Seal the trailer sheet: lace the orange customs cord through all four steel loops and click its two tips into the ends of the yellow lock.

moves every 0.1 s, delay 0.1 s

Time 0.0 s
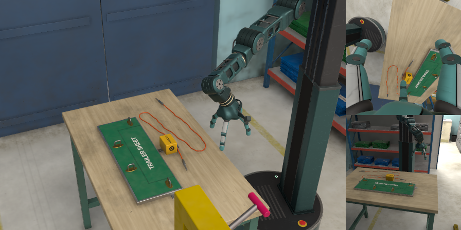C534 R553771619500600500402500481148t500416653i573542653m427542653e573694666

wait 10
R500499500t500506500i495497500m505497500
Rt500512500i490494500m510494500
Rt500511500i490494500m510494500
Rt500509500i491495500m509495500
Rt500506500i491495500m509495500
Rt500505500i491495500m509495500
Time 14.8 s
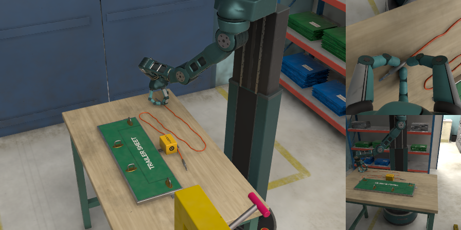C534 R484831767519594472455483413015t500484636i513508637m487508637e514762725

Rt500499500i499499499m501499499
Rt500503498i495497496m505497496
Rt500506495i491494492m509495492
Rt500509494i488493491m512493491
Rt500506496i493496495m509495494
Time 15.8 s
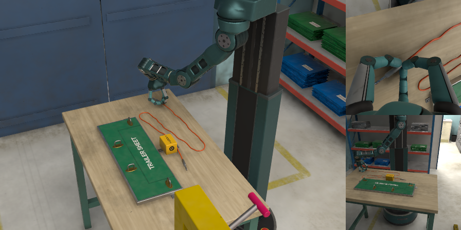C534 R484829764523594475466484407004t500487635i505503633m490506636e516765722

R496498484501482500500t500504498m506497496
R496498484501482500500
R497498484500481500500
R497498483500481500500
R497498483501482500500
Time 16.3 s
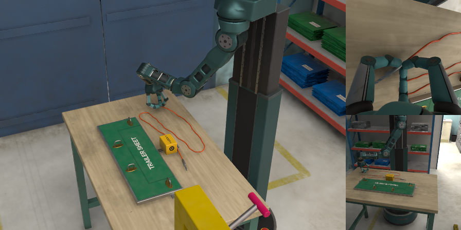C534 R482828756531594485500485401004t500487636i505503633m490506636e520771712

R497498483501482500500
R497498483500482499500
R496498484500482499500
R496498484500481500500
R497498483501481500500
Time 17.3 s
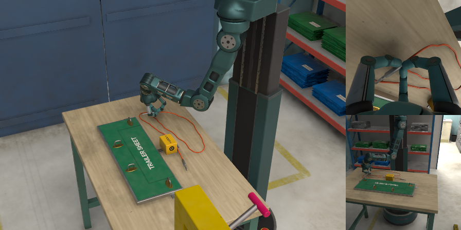C534 R479826738533594510562487422004t500487636i505503633m490506636e531780697

R488498481499483499500
R480499480498486500500
R475498482497491500500
R475499486497496499500
R482500492497500500500
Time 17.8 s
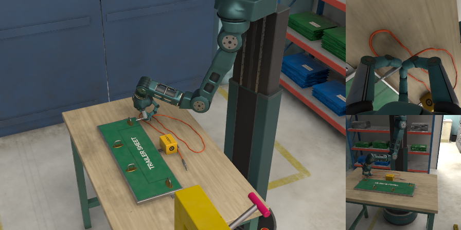C534 R470825729531594516579484440004t500487636i505503633m490506636e530779694

R492500497
hold
R501499500500500500500
hold
hold
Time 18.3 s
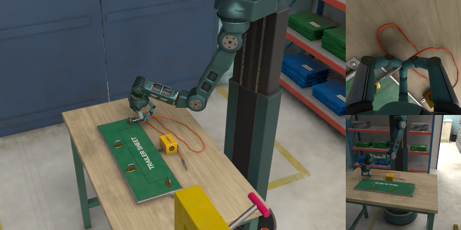C534 R466825727531594514578483440004t500487636i505503633m490506636e526778695

hold
R494502498499501502500
R489503495499503503500
R486502493
R486501493
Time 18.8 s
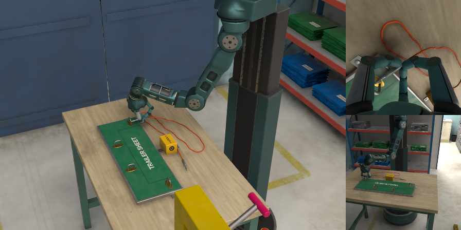C534 R463826726529595512577484438004t500487636i505503633m490506636e525777695

R486501494
R486500494
R487500494
R487500494
R487500494
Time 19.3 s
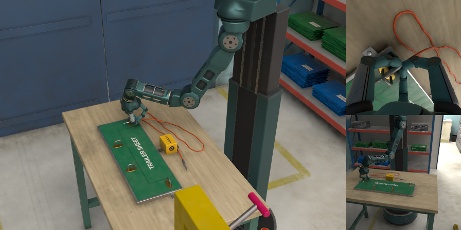C534 R456827723529595512577484438004t500487636i505503633m490506636e518774694

R488500494
R492500496
hold
hold
hold
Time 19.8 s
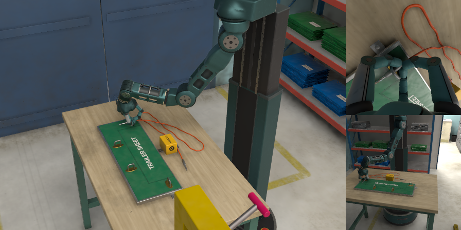C534 R452827721529595512577484438004t500487636i505503633m490506636e514772694

Rt500503498m505497496
R500499500t500499500i505503502m500500499
Rt500495501i510506503m495503500
Rt500494501i511506503m493504500
Rt500495501
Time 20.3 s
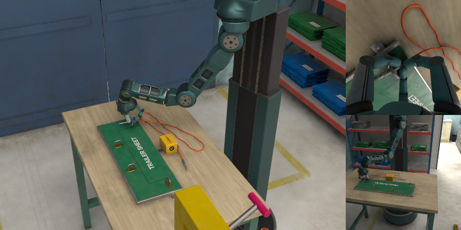C534 R452826721529595512577484438015t500483637i513507636m486508636e514772694

R500498500
R501489501
R501480501500502501500
R498474499500508502500
R494474497500513504500
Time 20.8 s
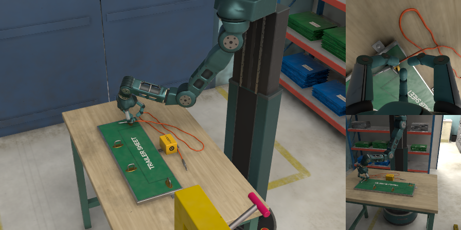C534 R452819721528595511574486435022t500481637i517510636m483510636e513772694

R490478496501516505500
R490483496501517505500
R490485496501517505500
R490486496501517506500
R490486496501517506500
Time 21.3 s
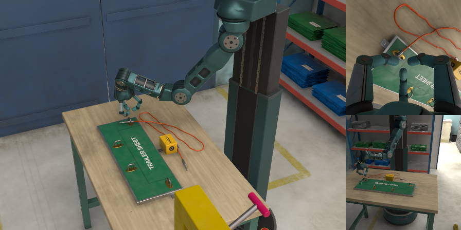C534 R447811719522598505555492417022t500481637i517510636m483510636e509768693

R491486496500517505500
R490486495500517505500
R490487495501517506500
R490488496501517506500
R491490496501517505500
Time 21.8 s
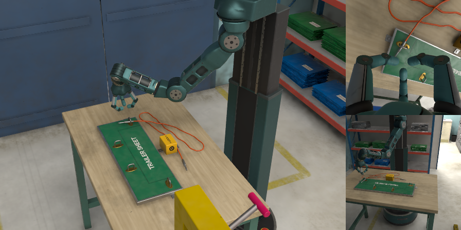C534 R441803716511599501527498404022t500481637i517510636m483510636e503764693

R490492496501517505500
R490496495501517506500
R491505495500517505500
R492515496500515505500
R495529498500509503500
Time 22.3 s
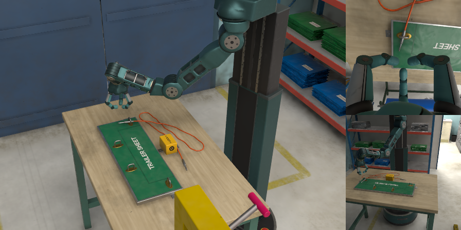C534 R436803714502600500496500400022t500481637i517510636m483510636e499760692

R498539499
R500537500500501500500
R500528500
R500515500
hold
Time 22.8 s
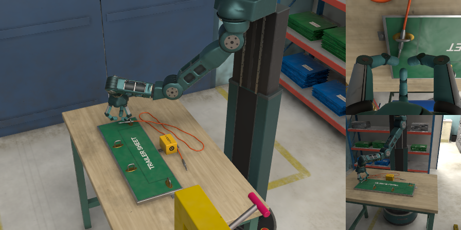C534 R435819713500600500490500401022t500481637i517510636m483510636e499761691

hold
hold
hold
R496509504500503500500
R493517507500505500500
R493519506500504500500
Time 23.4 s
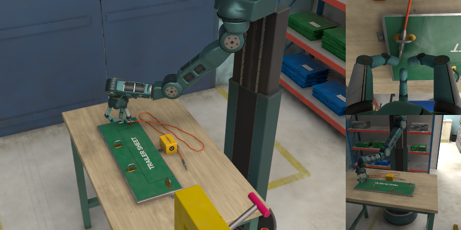C534 R434823715500600500486500401022t500481637i517510636m483510636e497758692

R496517503
R499510501500501501500
R500503500
hold
hold
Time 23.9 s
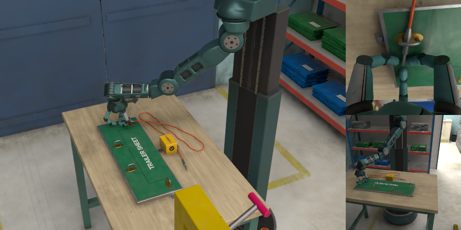C534 R433828716499600500484500401022t500481637i517510636m483510636e494756693

hold
Rt500506499i496497500m504498500
hold
Rt500506500i496497500m504498500
Rt500504500i495497500m504498500
Rt500504500m504498500
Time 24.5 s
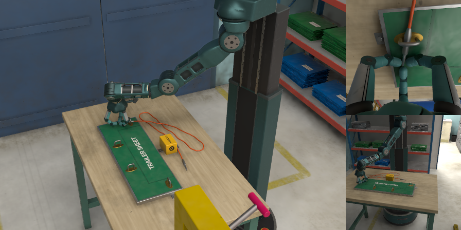C534 R433828716500600500484500401012t500487636i512507637m487508636e495756693

Rt500504500i495497500m504498500
Rt500499500i500500499m504498500
Ri500500499m504498500
Rt500501499i498499499m500500499
Rt500505498i494497497m503498497
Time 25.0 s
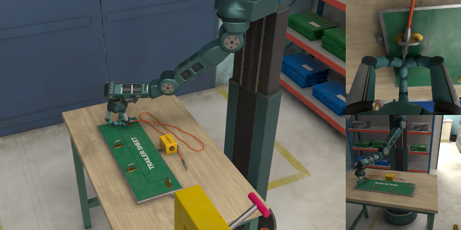C534 R433828716499600500484500401005t500488637i510506636m492505637e495756693

Rt500508496i491495494m506496494
Ri491495493m507496494
R497499497500498500500i492495494m505497496
R492498492500495500500t500506496i491495493m506497496
R492498488500490500500
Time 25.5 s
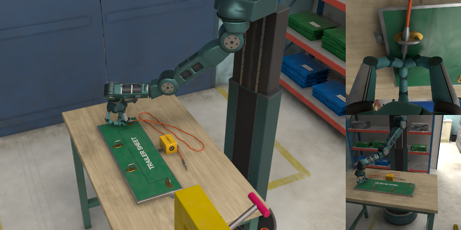C534 R432827715499600500486500401002t500490636i509505637m493504635e494756693

R498499486500485500500t500507495i490494492m506496495
R504499485500481500500
R507499484500480500500m507496495
R508499485500480500500
R508500485500480500500i489494491
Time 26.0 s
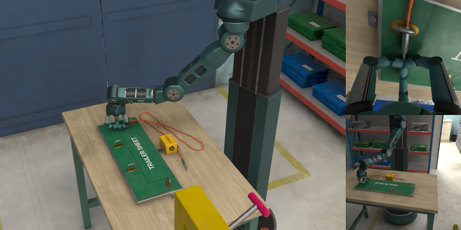C534 R433827706500600500520500402001t500490636i509505636m493504635e502764688

R508500485500481500500
R509500486500481500500
R510500486500481500500
R511500486500480500500
R512500485500480500500
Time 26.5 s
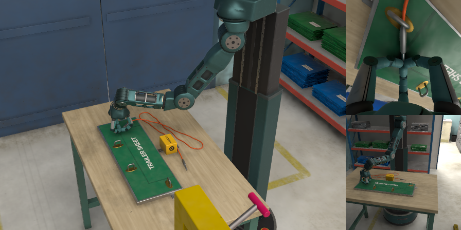C534 R438827699500600500553500415001t500490636i509505636m494504635e513772686

R512500486500481500500
R512500485500481500500
R513500484500481500500
R515500481499481500500
R516501477499481500500
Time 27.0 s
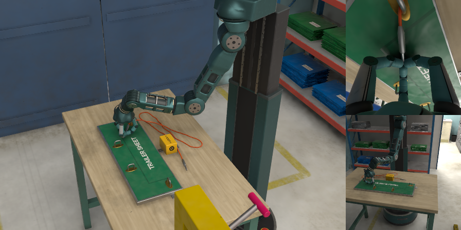C534 R444827690500600500580500439001t500490636i509505636m494504635e524777685

R518501474500482500500
R519500470500484500500
R520500467500486500500
R520501466500488500500
R518501468499490499500
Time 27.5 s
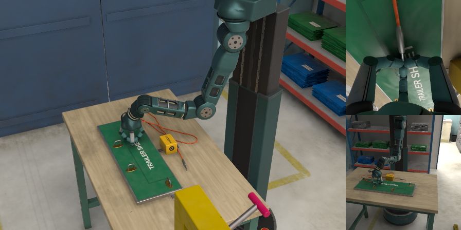C534 R454827676499600500593501463001t500490636i509505636m494503634e533781683

R516501473499491499500
R511500481499494500500
R505500491
hold
hold
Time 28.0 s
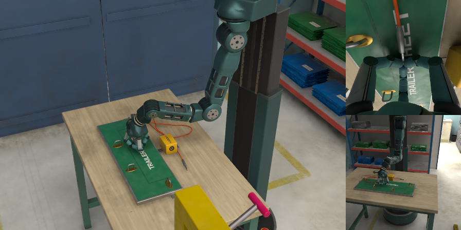C534 R460827666500600499596500473001t500490636i509505636m494503634e539782681

hold
Ri489493490m506498496
R500500500501500500500t500505497i492494493m504498497
Rt500502499i497498498m502499499
R500499500t500499500i501500500m499500500
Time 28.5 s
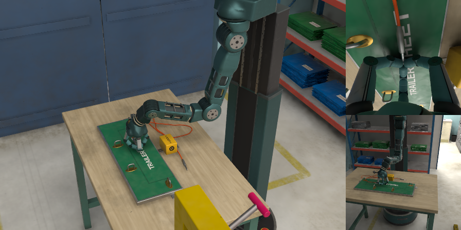C534 R459827666500600500596500473001t500490636i509505636m494503635e538782681

Rt500498500m499501500
Rt500498500i502501500m498501500
Rt500498500i502501500m497502500
R500499500t500495500i505503500m494504501
R498494502501503501500t500490500i509505500m489506501
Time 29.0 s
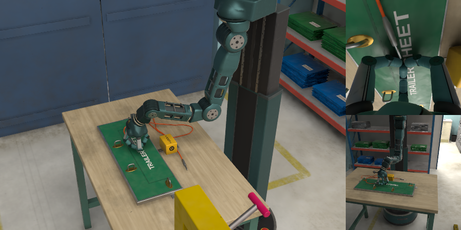C534 R459827666500600500596500473007t500487637i511506637m492505635e538782681

R496488505502507502500
R493489508503512502500m493504501
R491492509503516503500
R489494510504517504500
R489495511505518504500
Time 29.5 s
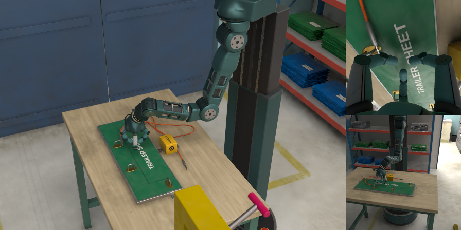C534 R456822670496600505589506455028t500478637i519511637m481511636e535781680

R490495511505518503500
R490494511505517503500
R490495511505517504500
R490495511504517504500
R489494511504517504500
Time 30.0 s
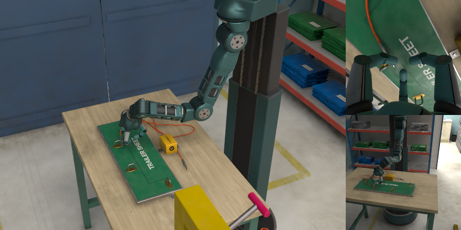C534 R450820676492599515570516430028t500478637i519511637m481511636e529779677

R489494511505517503500
R489495511505517503500
R489495511505517504500
R490495511505517504500
R490495510504517504500
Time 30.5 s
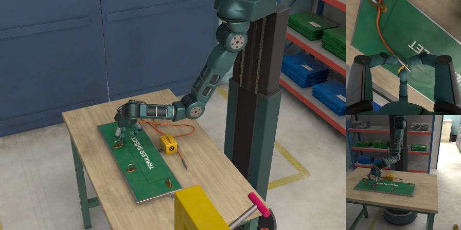C534 R444817682492596526543526414028t500478637i519511637m481511636e520774674

R489496510504518504500
R490499510504517503500
R493508508503511502500
R496515504502506501500
R499512502
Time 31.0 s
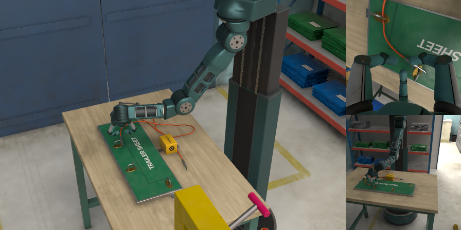C534 R440819687495594534517534408028t500478637i519511637m481511636e509767672

hold
hold
hold
hold
R498507496499497500500
R497514494499495501500
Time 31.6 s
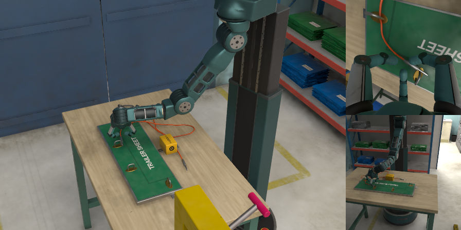C534 R440820688495594534516534408028t500478637i519511637m481511636e508767671

R497517495500496501500
R499514498
R499508499
hold
hold
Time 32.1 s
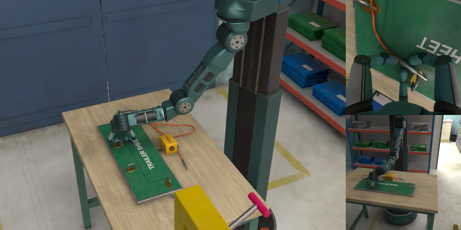C534 R438826686492594533521534408028t500478637i519511637m481511636e508766671

R501500500
hold
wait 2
Rt500506500i495497500m504498501
hold
Rt500505500m504498500
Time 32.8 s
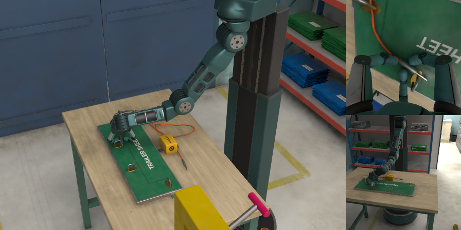C534 R439826686492594533521534408026t500479637i519511637m481511636e508766671

Rt500504500i495497500m505497500
Rt500504500i495497500m505497500
Rt500504500i495497500m505497500
Rt500499499i500500499m502499499
Rt500503497i495497496m505497496
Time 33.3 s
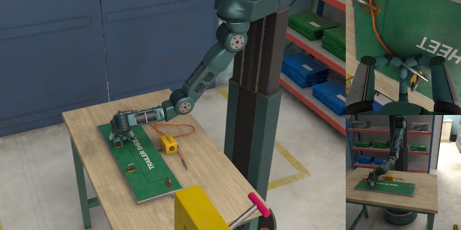C534 R439826686492594533521534408011t500486638i512507638m488507638e508766671

Rt500506494i491495492m509495492
Rt500509494i487493490m512493490
R500496500
R500488500t500505497i491495494m508495494
R499480500
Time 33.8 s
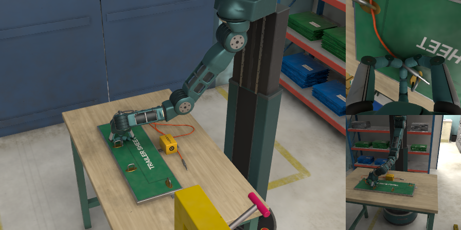C534 R439826686492594533521534408008t500489634i511507636m489507636e508767671

R499477500m509495494
R494481506500499500500
R487488514500497500500
R482499519500496500500
R482513519500496500500
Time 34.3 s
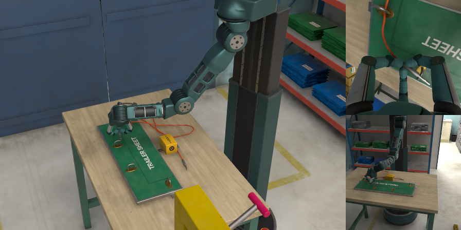C534 R436817688491594533522534409008t500489634i511507636m488507636e508766672

R487521514
R494521506500499500500t500504497i490494493m510494493
R499515501t500505497i489493492m511494492
Ri490494493m510494493
Rt500504498i491495494m509495494
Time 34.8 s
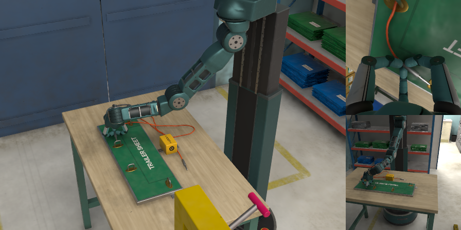C534 R430825694491594533526534410008t500489635i511507636m488507636e503763674

hold
hold
Ri490494494
hold
hold
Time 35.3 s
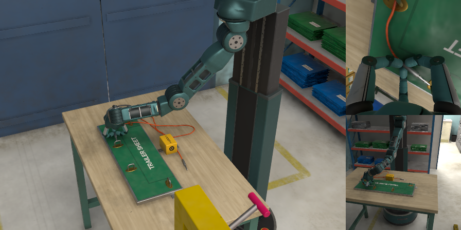C534 R430825694491594533526534410008t500489635i511507637m488507636e503763674

R502502492500498500500
R504504485500496500500
R505503482
R504501482t500505497i490494493m510494493
R504500482
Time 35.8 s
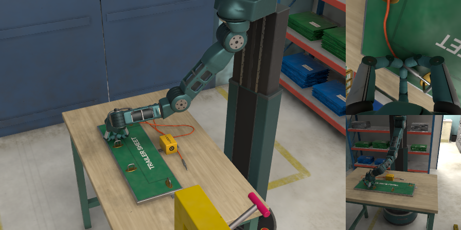C534 R432826688489594532529534411008t500489635i511506637m488507636e505764672

R505500483i489494492m511494492
R505500484
R504501485t500506496i488493492m512493492
R502500490
hold
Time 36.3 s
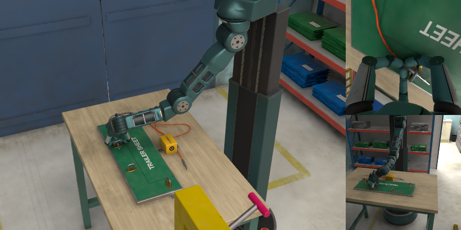C534 R434827680489594532529534411008t500489635i511506637m488507637e506764668

Ri488493491
Rm512493491
hold
Rt500503497i492495493m508495493
R500499500t500496499i500500497m501500497
Rt500492501i505503499m495503499
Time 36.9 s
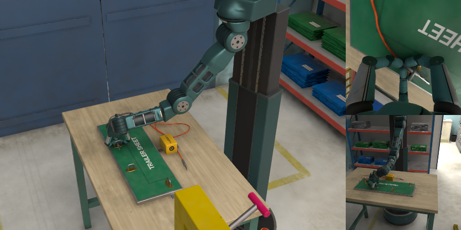C534 R434827680489594532529534411008t500489636i511506637m488507637e506763668

Rt500491502i506503500m495503500
Rt500495502i505503501m495503501
R500498500500499500500i502501500
R500489500m499500500
R500480500499498499500
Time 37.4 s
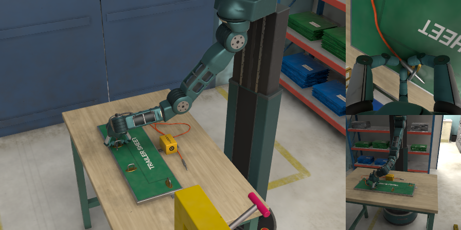C534 R434826680489594532530534411023t500481637i517510636m483510637e506764668

R501480497497492498500
R502485493496486496500
R503491490495483495500
R502495488495483495500
R503498488494483495500
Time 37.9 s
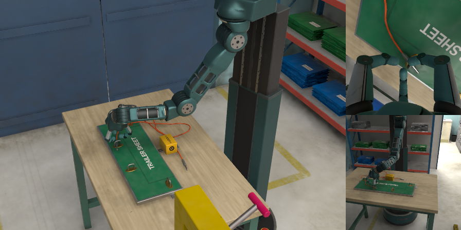C534 R435818676489597524549526417022t500481637i517510636m483510636e512769670

R502498488494483495500
R502499489494483496500
R502499489494483496500
R503499489495483495500
R502498488495483495500
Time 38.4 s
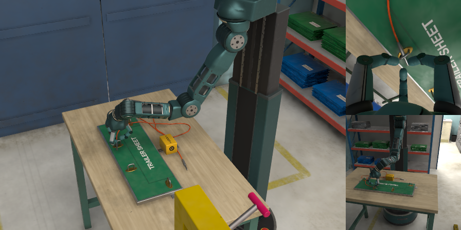C534 R436817670492599512572514432022t500481637i517510636m483510636e515772673

R502499488494483495500
R502500488494483495500
R502505491495487496500
R502509494497491498500
R501508497498495499500
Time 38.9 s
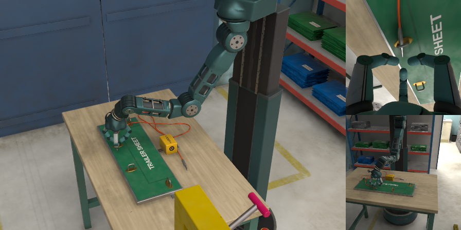C534 R437817664499600501590502456022t500481637i517510636m483510636e516772674

hold
hold
hold
hold
R499509500
R498519501501499500500
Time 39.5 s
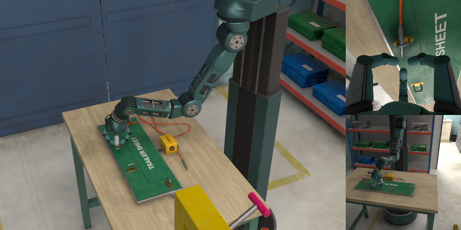C534 R438819663500600499592500460022t500481637i517510636m483510636e516773675

R498521501501498499500
R499516501
R499509500
hold
hold
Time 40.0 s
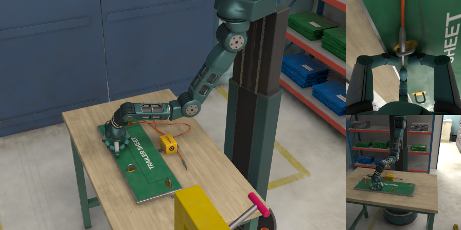C534 R437828663501600500592499462022t500481637i517510636m483510636e516772675

hold
hold
Rt500505500i496498501m504498500
hold
Rt500505500i496498500m504498500
Rt500504500i495497500m504497500
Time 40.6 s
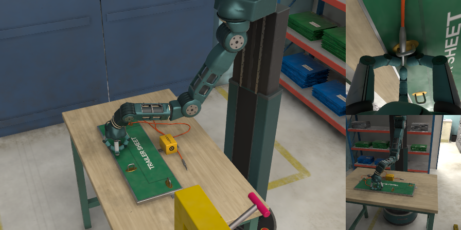C534 R437828663501600500592500462015t500485637i514508637m486508637e516772675

Rt500504500i495497500m504497500
Rt500504500i495497500m504497500
Rt500500499i499500500m505497500
Rt500499499i500500499
Rm505497500
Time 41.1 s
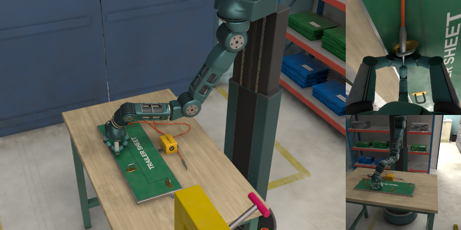C534 R437828663501600500592500462005t500488637i510506637m492504637e516772675

Rt500503499i496498498m502499498
Rt500506497i492496495m505497495
Rt500508495i489494492m507496492
R502499496500499500500
R506498489500497500500t500505497i493496495m504498496
